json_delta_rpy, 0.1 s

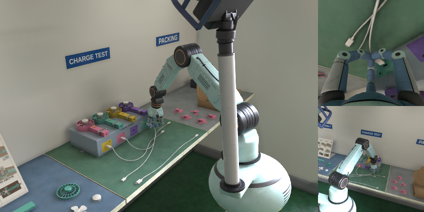R 553 -172 36, 19 -7 -98, 93 33 16, 0, tips 0 -6 133, 7 4 134, -5 3 133. Base. Camera -369 1011 796, 55 -74 -38, -80 -59 -1

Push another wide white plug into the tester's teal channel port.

{"arm": {"position": {"x": 1.7, "y": 0.6, "z": -0.1}}}
